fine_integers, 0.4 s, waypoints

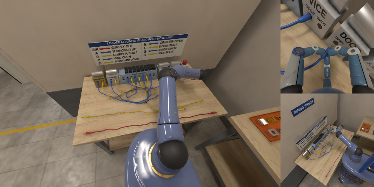R 647 -311 61, 73 26 -63, 33 -94 0, 10, tips 0 -14 132, 9 5 131, -13 7 132. Base. Head -12 52. Camera 14 135 710, 60 -13 -79, -21 -98 0
64681,-31074,6092,-26782,-4602,-12659,987,0,-1386,13204,901,484,13131,-1297,695,13232,0,0,0,-2092,9067

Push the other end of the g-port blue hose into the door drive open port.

65364,-31211,6063,-26753,-4536,-12755,19,-100,-233,12256,782,382,13119,145,-613,11692,4,-4,-2,-2104,8935
